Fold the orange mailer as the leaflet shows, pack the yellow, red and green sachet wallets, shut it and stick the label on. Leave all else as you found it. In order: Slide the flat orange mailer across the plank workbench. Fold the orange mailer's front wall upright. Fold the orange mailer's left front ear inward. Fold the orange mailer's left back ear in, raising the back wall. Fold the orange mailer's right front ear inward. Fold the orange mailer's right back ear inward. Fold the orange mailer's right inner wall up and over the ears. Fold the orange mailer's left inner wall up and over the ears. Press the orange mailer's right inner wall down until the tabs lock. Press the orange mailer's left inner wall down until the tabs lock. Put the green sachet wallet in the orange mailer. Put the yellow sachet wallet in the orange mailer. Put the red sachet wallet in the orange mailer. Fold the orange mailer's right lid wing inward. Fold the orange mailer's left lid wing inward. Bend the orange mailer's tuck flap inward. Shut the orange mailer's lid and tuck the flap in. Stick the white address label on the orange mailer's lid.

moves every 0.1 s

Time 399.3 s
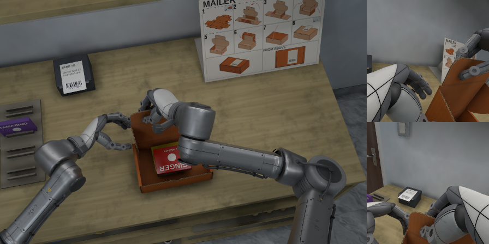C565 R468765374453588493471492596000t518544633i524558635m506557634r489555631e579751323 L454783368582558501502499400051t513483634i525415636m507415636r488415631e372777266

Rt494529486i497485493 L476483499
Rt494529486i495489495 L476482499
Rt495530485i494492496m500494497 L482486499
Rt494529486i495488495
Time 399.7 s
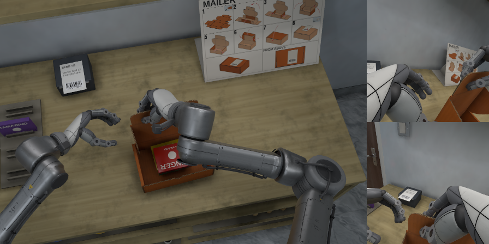C565 R468765374453588493471492596000t518544633i527558635m506557635r489556631e578751323 L444777369582558501502499400051t513483634i525415636m507415636r488415631e364771265

Rt494528486i496485493r500494497
Rt494527487i496483492m499492496
Rt494527487 Li500501500m500501500r500501500
Rt494528487i495485494r500495498 L499501496503503502500t501496501i500504500m500504500r500504500
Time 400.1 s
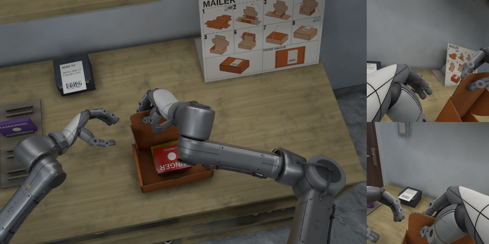C565 R468765374453588493471492596000t518544633i528558635m506557634r489555631e578751323 L444776368581558501501500400051t513483634i525416636m507416636r488415632e364771265

Rt494528487i494486494m500493497r500496498 L498503490507509505500t501495501i500505500m500505500r500505500
Rt494528487i495485494 L498505486510512507500i500505500m500505500r500505500
Rt494528487i496483492 L498505486510513507500t501495500i500505500m500504500r500505500
Rt494527487 L498505486510514507500t500494499
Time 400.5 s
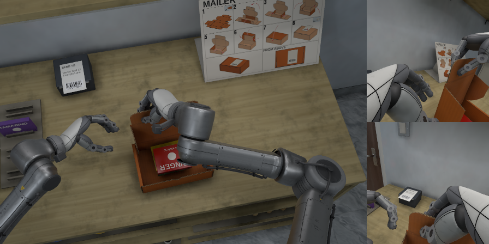C565 R468765374453588493471492595000t518545633i524558635m506557635r489556631e578751323 L442779363575566496484513402038t514477634i525422636m507422635r488422632e360768263

Rt494527487 L498505486510514507500t501485497i499508499m499505499
Rt494527487i498481491 L499505486510514507500t500499500i500501500m500501500
Rt493527487 L499505485510514508500t499504501i500499500
Rt493527487i500479490 L499505485511513508500t499507501
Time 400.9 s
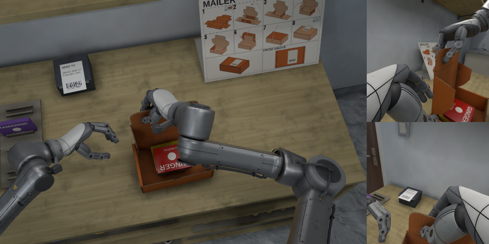C565 R468765374453588493471492595000t518544633i518558634m506557635r489556631e578751323 L441782357566575492462524410033t515474634i525424635m507424635r488423631e356764262

Rt493527487i502478489 L499505485511513507500m500499500
Rt493527487 L499505485510514507500i500499500
Rt492527487i499481491 L499505485510514507500
Rt492528487i498484493 L499505485510514508500
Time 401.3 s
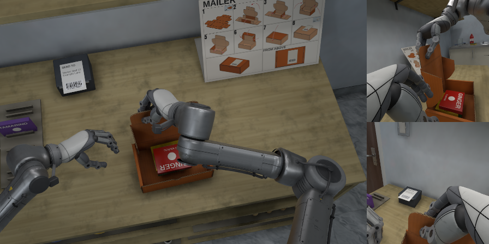C565 R468765374453588493471492596000t518544633i525557635m506557634r489555630e578751323 L441784352558581493446532422036t514475634i525423635m507423635r488423631e354762261

Rt492528487i497485493 L498506485510513508500
Rt492528487i496486494 L498505485510513507500
Rt492528487 L499506485510513507500
Rt492528487i497484493r500496498 L499506485510514507500
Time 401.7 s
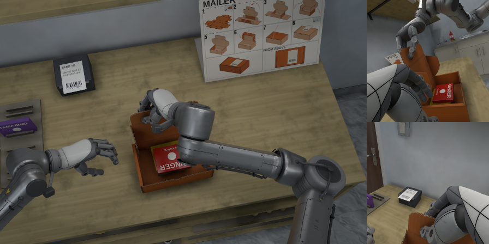C565 R468765374453588493471492596000t518544633i525558635m506557635r489556631e578751323 L439788345546589497427536442036t514475634i525423635m507423635r488423631e352760259

Rt492527487 L499506485510514508500
Rt492528487 L499505484510514508500
Rt492528487i495487494r500497499 L499505484510513508500
Rt492528487 L504508485510513507500
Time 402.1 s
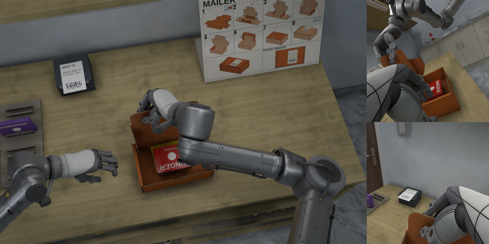C565 R468765374453588493472492596000t518544633i526558635m506557635r488556631e578751323 L439791339535594503413534463036t514475634i525423635m507423635r488423631e351759258

Rt492528487i495486494 L511510488509513507500
Rt492527487i496484493r500496498 L525512495507510506500
Rt492527487 L539514503504506503500
Rt492527487 L546516508
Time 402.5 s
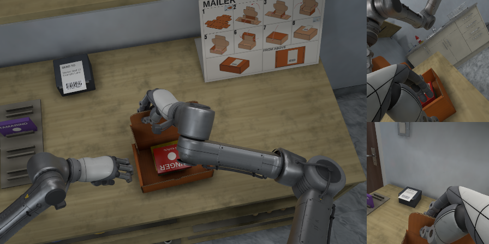C565 R468765374453588493471492596000t518544633i526558635m506557635r488556631e578751323 L450796338530595507407530477036t514475634i525423635m507423635r488423631e356762263

Rt492527487 L545517510
Rt492527487i496484492 L534520508
Rt492527487 L517524503
Rt492527487i496483492 L505527500
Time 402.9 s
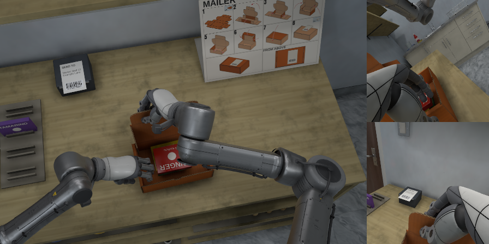C565 R468765374453588493471492595000t518544633i525558635m506557635r488556631e578751323 L462804341530595506407530478036t514475634i525423635m507423635r488423631e366769269

Rt492527487 L500527499
Rt492527488i497482492 L500519499
Rt492527487i498481491 L500508499
Rt492527487
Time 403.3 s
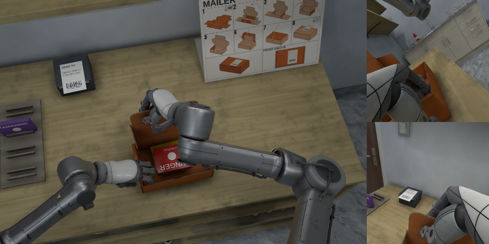C565 R468765374453588493471492595000t518544633i520558635m506557635r488556630e578751323 L462813341530595507408531477036t514475634i525423635m507423635r488423631e368773267

Rt492527487i500479489
Rt492527487i501478489 Lr500501500
Rt492527487i500480490r500497499 Lt501497500i500504500m500504500r500504500
Rt492528487i498483492 Lt501496500i500505500m500505500r500505500
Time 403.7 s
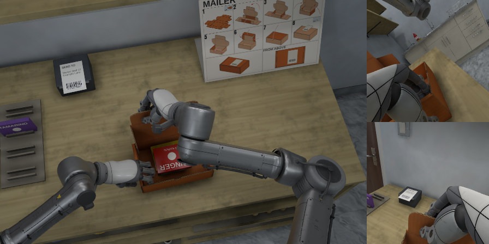C565 R468765374453588493471492596000t518544633i524557635m506557635r488556630e578751323 L462812341530595507408530477035t514475634i525424635m507424635r488424631e368773267

Rt492528487 Lt501496500i500505500m500505500r500505500
Rt492528487 Lt501497500i500505500m500505500r500505500
Rt492527487i499481491 Lt500497500i500505500m500505500r500505500
Rt492527487i499481491 Lt500497500i500505500m500505500r500505500
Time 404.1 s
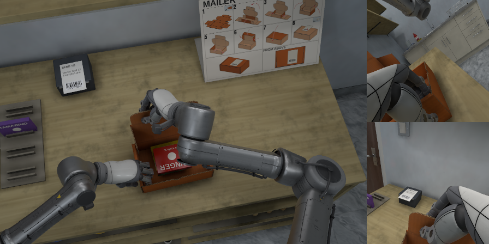C565 R468765374453588493471492595000t518544633i520557635m506557635r488556631e578751323 L462812341530595507408530477022t515470634i525432635m507432635r488432632e368773267

Rt492527487i500480490 Lt501497500i500505500m500505500r500506500
Rt492528487 Lt501496500i500505500m500505500r500506500
Rt492528487i499481491 Li500505500m500505500r500506500
Rt492528487i499482491 Lt501496500i500506500m500505500r500506500
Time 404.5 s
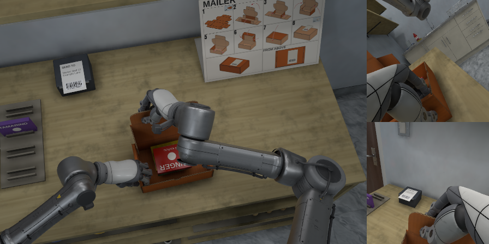C565 R468765374453588493471492596000t518544633i524557635m506557635r488556631e578751323 L462812341530595507408531477012t516466634i525438636m507438636r488438632e368773267

Rt492528487i498483492 Lt501496501i500506500m500505500r500501499
Rt492527487i499482491 Li500506500m500506500
Rt492527487i501479490 Lt500494498i499505498m500503498r500503499
Rt492527487i501479489 Lt502482493i498511495m499505497r500503499
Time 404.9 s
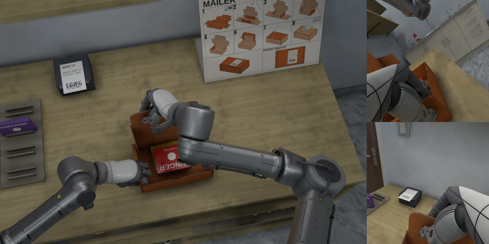C565 R468765374453588493471492595000t518544633i521557635m506557635r488555631e578751323 L462812341530595507407530477007t516464635i525441636m507441636r488439632e368773267

Rt492528487i501479490m500492496 Lt503470487i496517492m499508495r500504498
Rt492528487i498483492 Lt504468485i496518491m499509495r500505498
Rt492528487i497487494m500493497 Lt504468486i497519491m499511495
Rt492528487 Lt503469486i500520491
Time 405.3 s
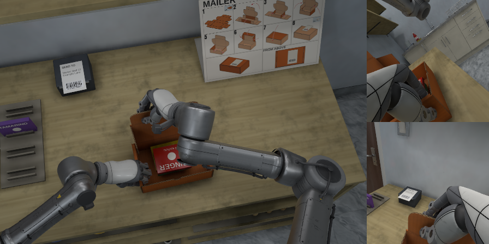C565 R468765374453588493472492596000t518544633i527557635m507557635r488555631e578752323 L462812341530595507407530478004t517462634i518442635m505441635r488440631e368773267

Rt492528487i495488495 Lt503469486m500511495
Rt492528487i495487494m499493496 L499500500t503469486
Rt492528487i496485493 Lt502469486
Rt492527487i497483492m499492496 Lt502469486
R500503499501501500500t492527487 Lt502469486
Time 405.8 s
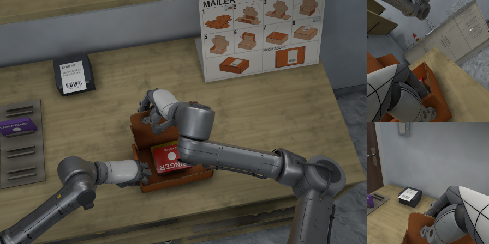C565 R468765374453588493471492596000t518544633i525558635m507557634r488556631e578752323 L462813341529595507407530478004t517461634i520441635m506441635r488439631e368773267

R500503499506502502500t492527487i497484493 Lt502469486
R500503499513502503500t492527487 Lt501469486
R501503499517503504500t492527487e504523485 L500500499t501469486
R501502499518503505500t492527487i495486493 L500501499t501469486
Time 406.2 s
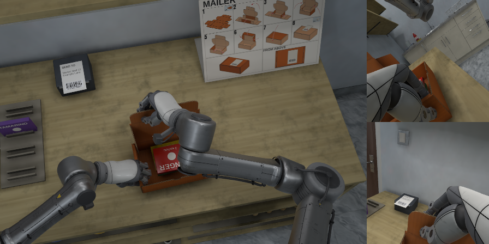C565 R468765374451587505474480594000t518544633i527558635m507557635r488556631e579758320 L462812341530595507407530478004t517461634i520441635m506441635r488439631e368773267

R501502499518502505500t492527487 Lt501469486
R501503498518502505500t492527488i495484493 L500501499t500469486
R501504497519501505500t492526488i496481491 Lt500470486
R501505497519500504500t492525488i496480491 L500502499t500469486
